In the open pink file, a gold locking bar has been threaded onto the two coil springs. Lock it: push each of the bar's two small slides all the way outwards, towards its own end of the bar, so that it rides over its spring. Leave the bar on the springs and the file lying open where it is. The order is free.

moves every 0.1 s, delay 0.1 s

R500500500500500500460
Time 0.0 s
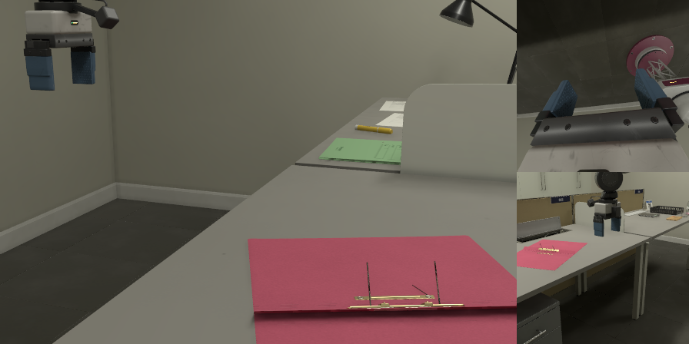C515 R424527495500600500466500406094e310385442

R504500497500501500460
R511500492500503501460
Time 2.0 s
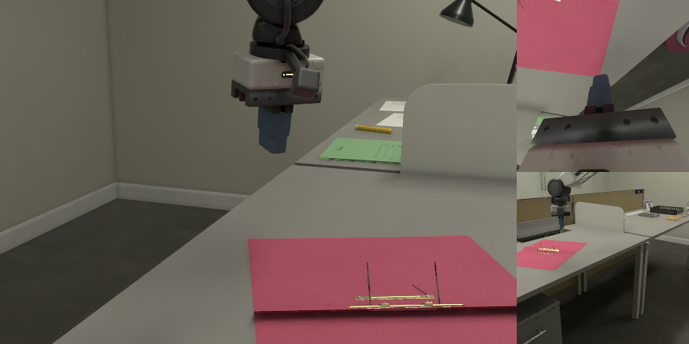C515 R507541434494599513408499460000e371415424

R547522468502513500500
R547524468502513500500
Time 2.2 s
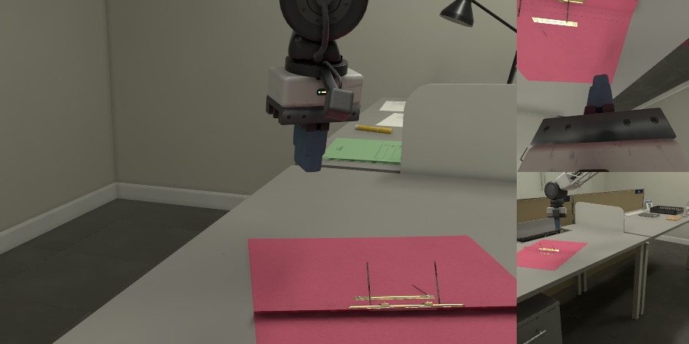C515 R517545427495599515405500470000e379422421

R543525471502513500500
R537525474502512500500
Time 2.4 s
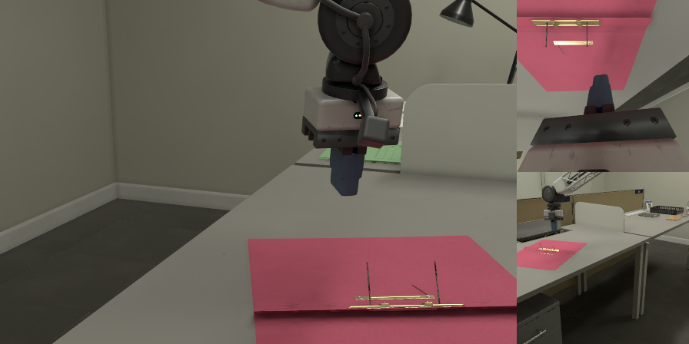C515 R527550420496598517402500479000e387430417

R530524480502510500500
R524522484502508500500
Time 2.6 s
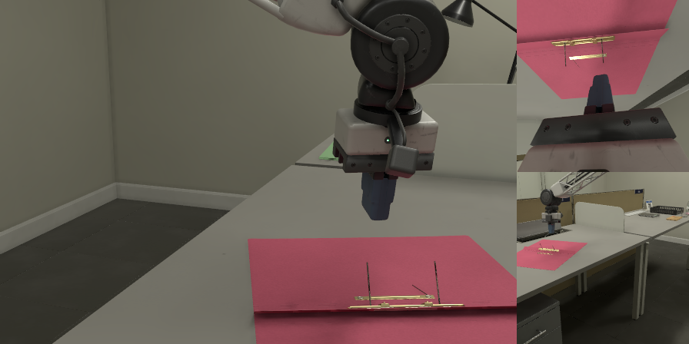C515 R535556415497598519401500487000e394438414

R518518488501506499500
R512514492500505499500
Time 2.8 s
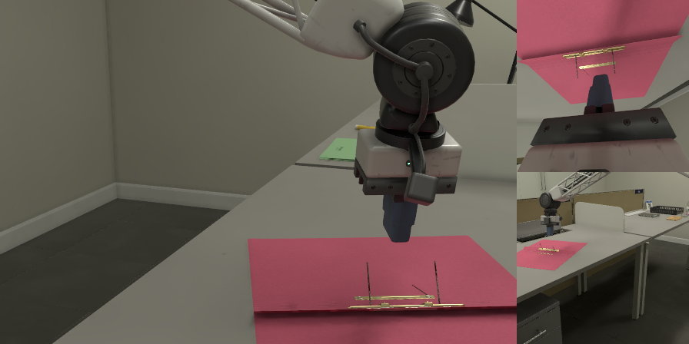C515 R539560411498598521400499493000e398444411

R507508496
R503503499
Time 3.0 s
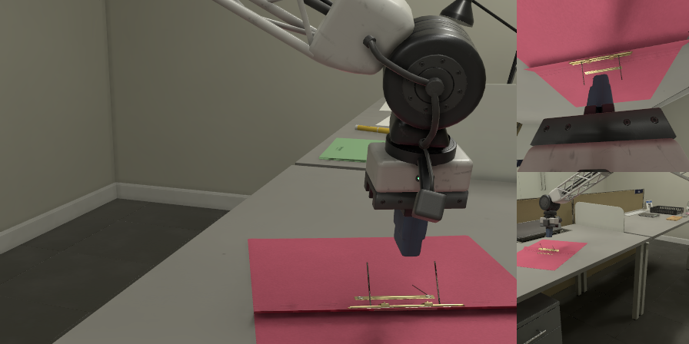C515 R541563410499598521400500496000e400447410

hold
hold
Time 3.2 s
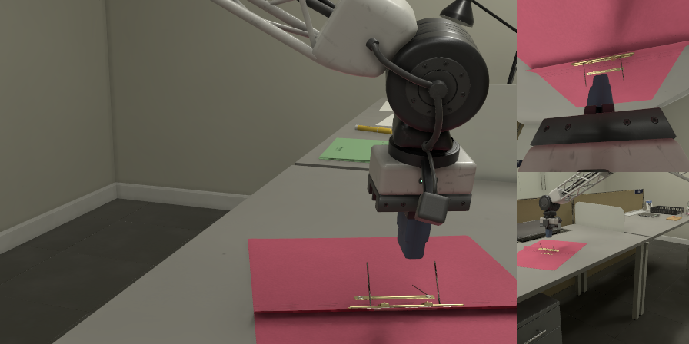C515 R542563410499598520400500496000e401448410

R500501500
R500507502
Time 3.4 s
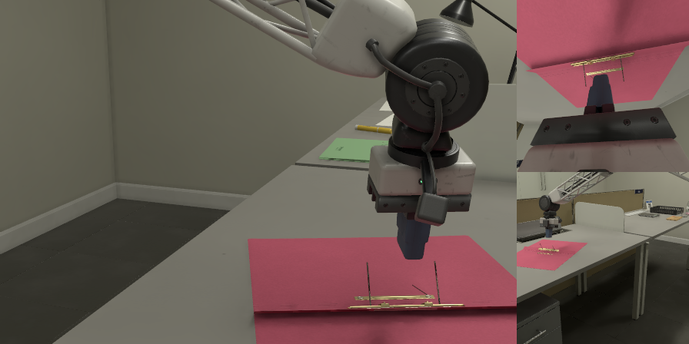C515 R542563410499598520400500496000e401448410

R501515505
R501524508
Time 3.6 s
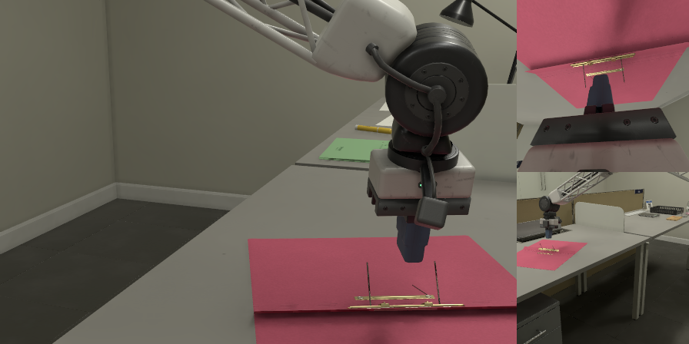C515 R542565410499598520400500496000e401448410

R501529508
R501529506
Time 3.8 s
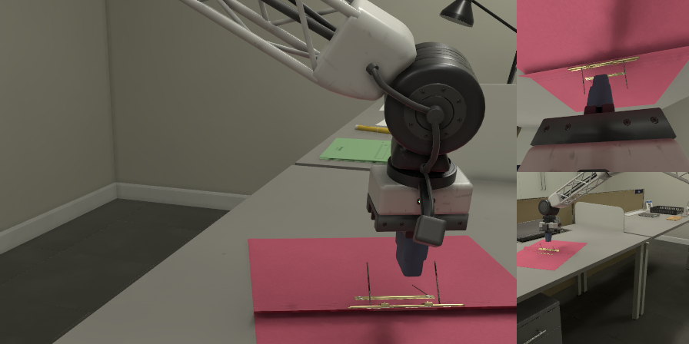C515 R542571412499598520400500496000e403450411

R501525503
R500518500
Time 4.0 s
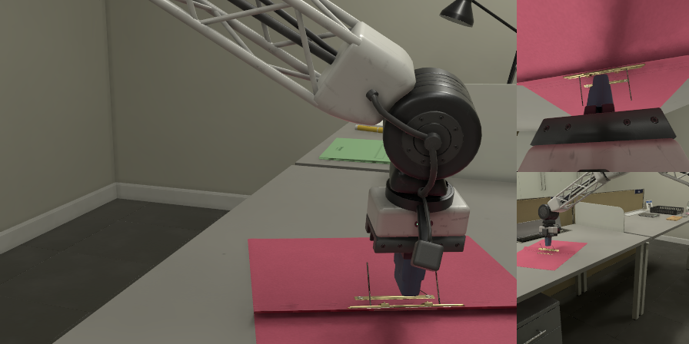C515 R543577413499598520400500496000e405454411

R500513498
R501508497
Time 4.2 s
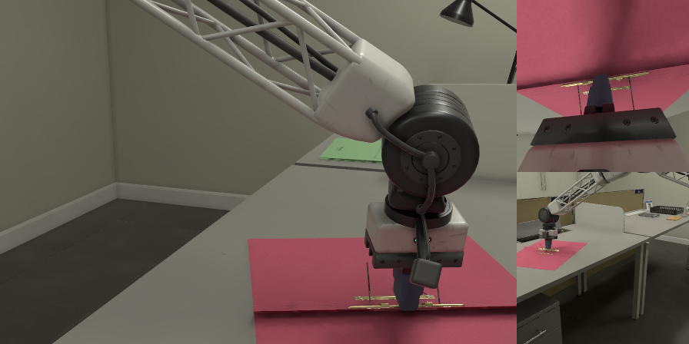C515 R542580413499598520400500496000e406456411

R500506498
R500503499
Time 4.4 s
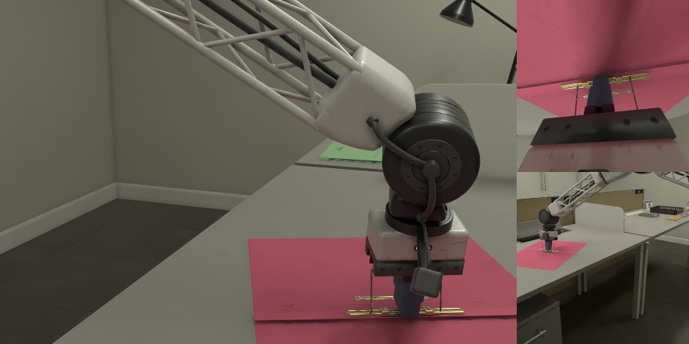C515 R543582412499598520400500496000e406457411

hold
hold
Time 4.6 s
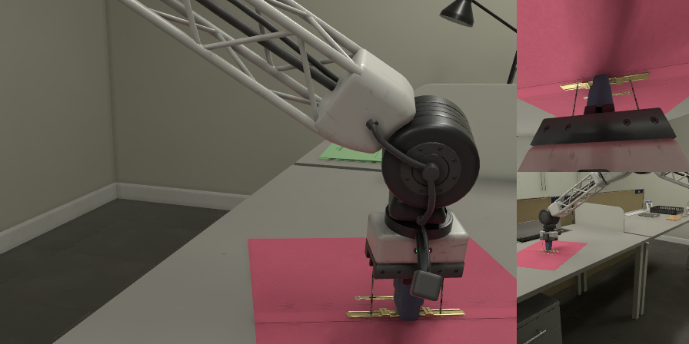C515 R543582412499598520400500496000e407457411

hold
R500500500500501500540
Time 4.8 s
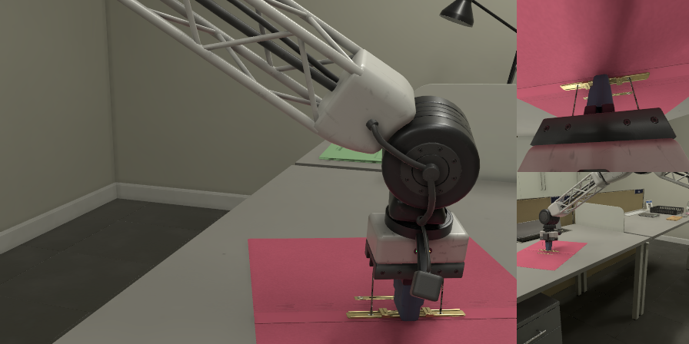C515 R543582412499598520400500496000e407457411

R500500500500501500540
R500500500500500500540
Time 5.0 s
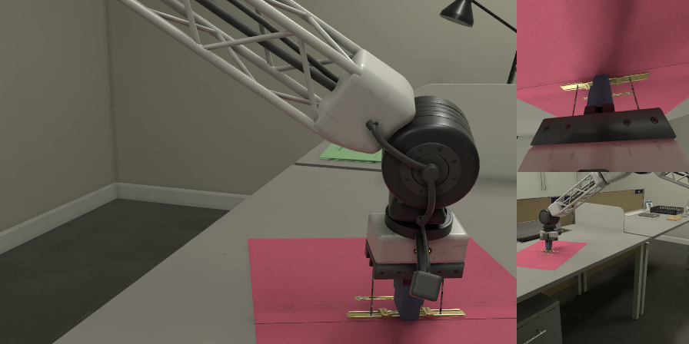C515 R543582412500598520400500497000e407457411

R500500500500500500540
R500501500500500500540
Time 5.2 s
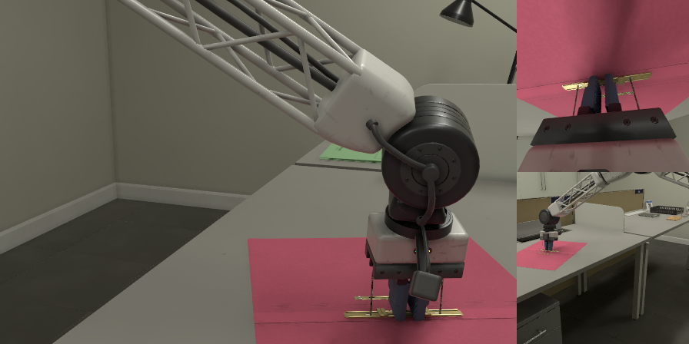C515 R543582412499598520400500497017e407457411

R500500500501500500540
R500500500501500500540
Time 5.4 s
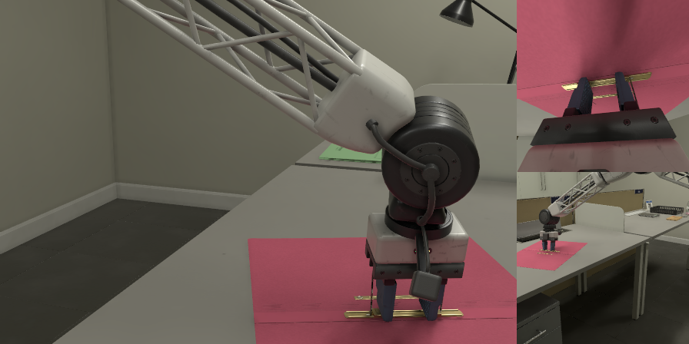C515 R543582412500598521400500497045e407457411

R500501500500500500531
hold
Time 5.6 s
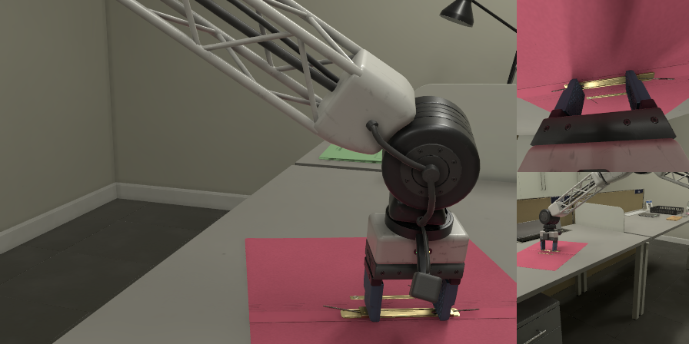C515 R543582412499598521400500497075e407457411

hold
hold
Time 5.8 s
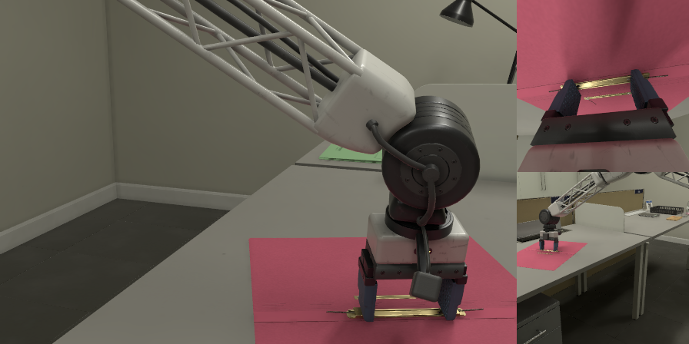C515 R543582412499598521400500497081e407457411

hold
R500501500500500500497
hold
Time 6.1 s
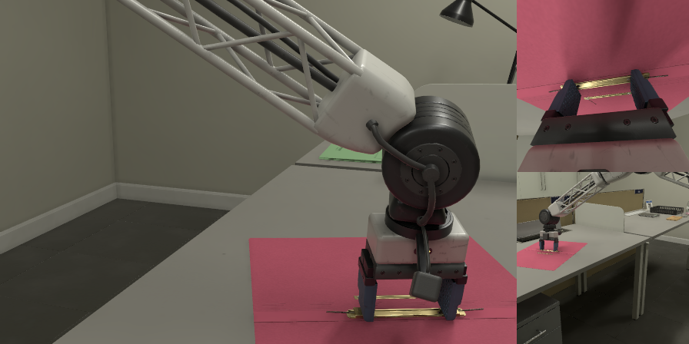C515 R543582412500598521400500497081e407457411

R500500500500500500496
hold
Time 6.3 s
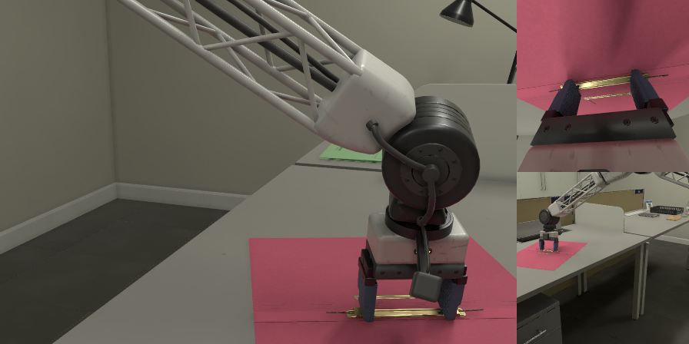C515 R543582412499598521400500497081e407457411

hold
R500501500
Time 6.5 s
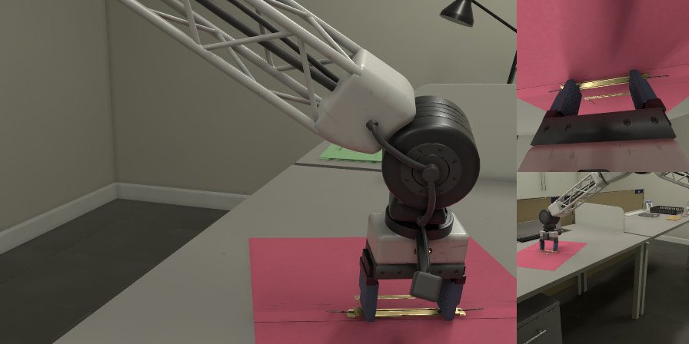C515 R543582412500598521400500497077e407457411

hold
hold
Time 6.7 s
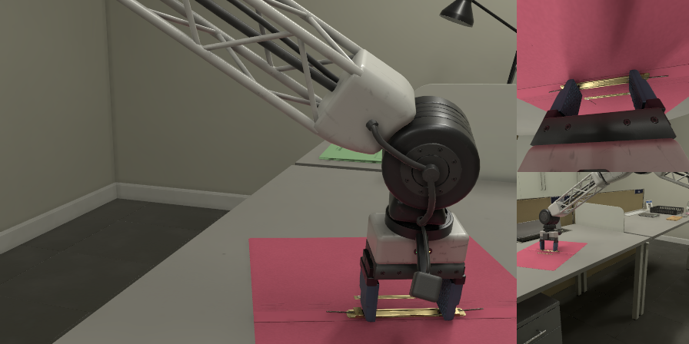C515 R543582412500598521400500497077e407457411

R500497500
R500493500
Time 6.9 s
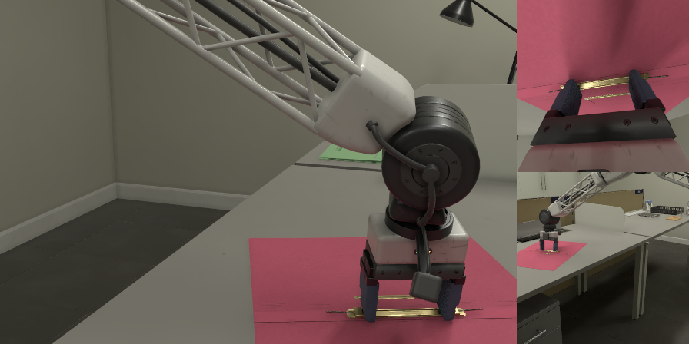C515 R543582412500598521400500497077e407457411

R500485500
R500478500
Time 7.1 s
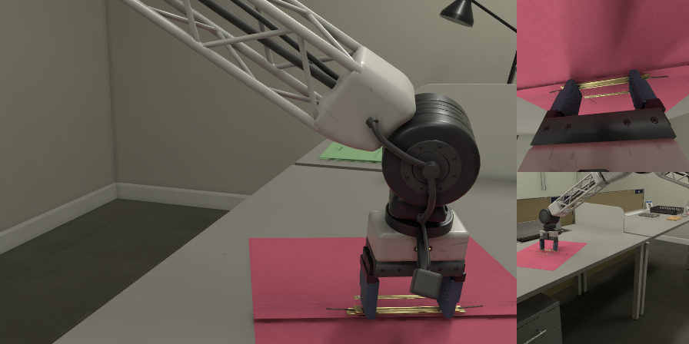C515 R543581412500598521400500497077e406457411

R498469500
R495464500
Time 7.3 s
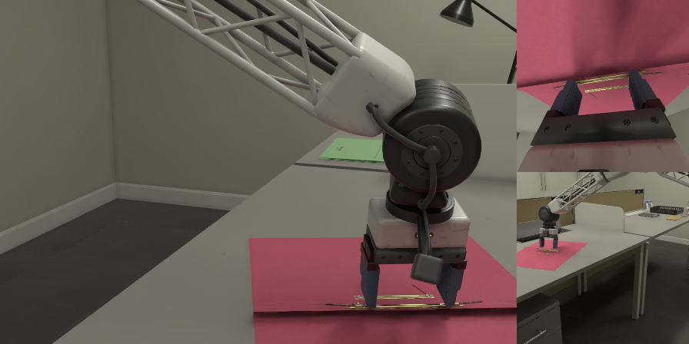C515 R543576412500598521400500497077e405454411

R493461500
R490464500
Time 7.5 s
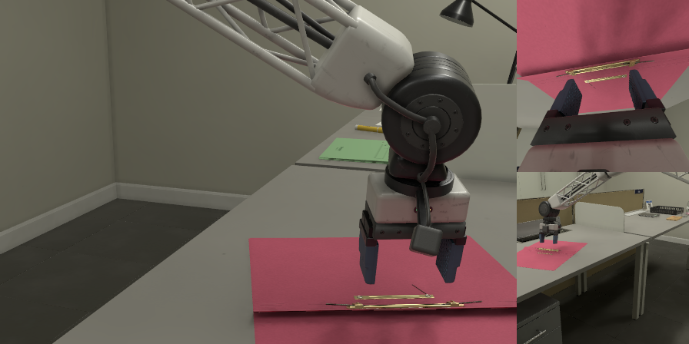C515 R542569412500598521400500497077e402450411

R489473500
R491481500
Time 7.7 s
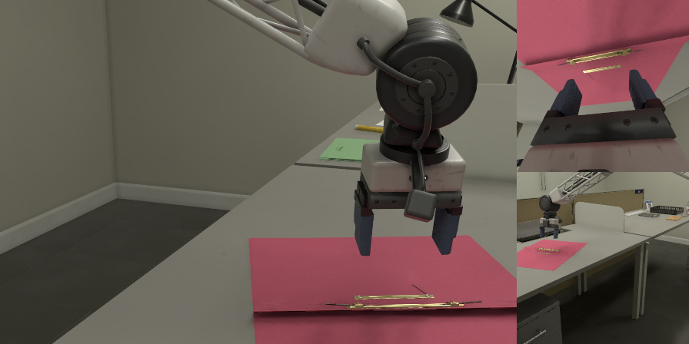C515 R540561412500598521400500497077e399445411

R494492500
hold
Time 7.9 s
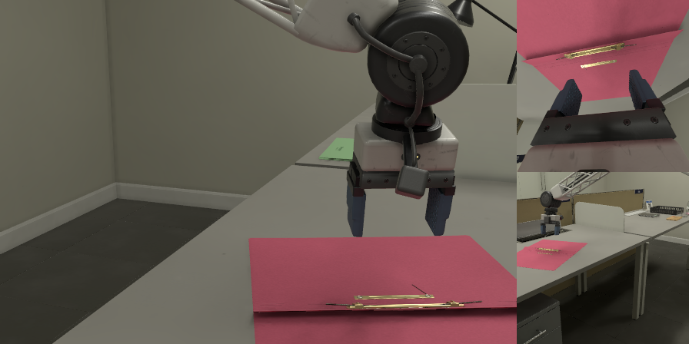C515 R538557412500598521400500497077e396441411

hold
hold
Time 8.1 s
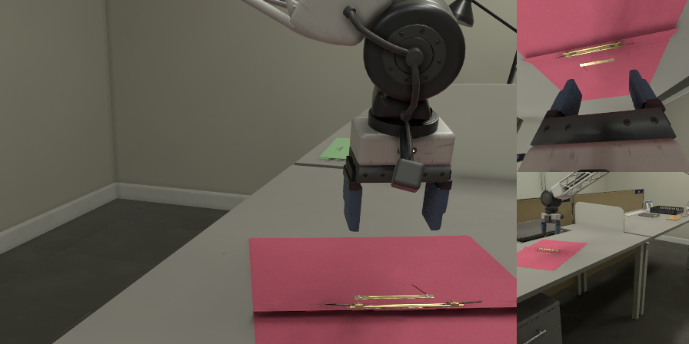C515 R537556412500598521400500497077e396441411

hold
hold
